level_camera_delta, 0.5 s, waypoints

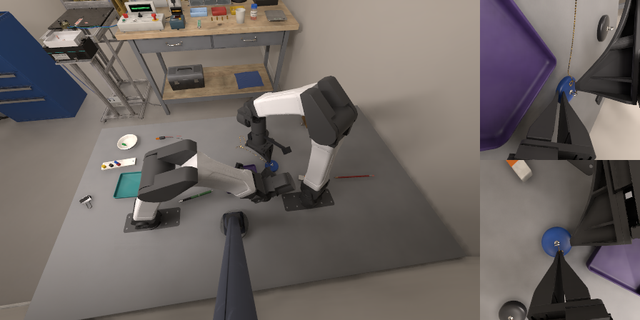R 125 594 351, 14 97 -22, -64 -8 -77, 2. L 115 611 313, 39 68 62, 53 -72 46, 7. Camera 629, 0 86 51, 100 0 0

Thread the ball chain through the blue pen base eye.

R479497508504494503499 L500500500500500500499
